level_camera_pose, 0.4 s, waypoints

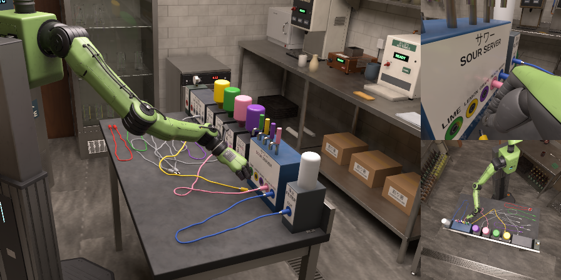R 167 769 1331, 48 85 21, 55 -10 -83, 0, tips 15 40 124, 17 51 125, 7 43 70, -10 40 62. Base. Camera 845, 2 42 91, 100 -4 0
R542692583548585521555490417000t500500500i500500500m500500500r500500500 B500500500

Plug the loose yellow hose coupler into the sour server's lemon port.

R544692584548585521555490417000t501505498i501496499m500500499r500500499
